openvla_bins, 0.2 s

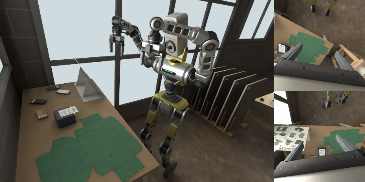R -150 -283 1077, -9 87 48, 73 38 -57, 110. L 74 -138 797, -9 87 48, 73 38 -57, 110. Base. Camera 736, 8 -87 -48

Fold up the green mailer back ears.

128 128 128 128 128 128 255 128 128 128 128 128 128 255 156 128 123
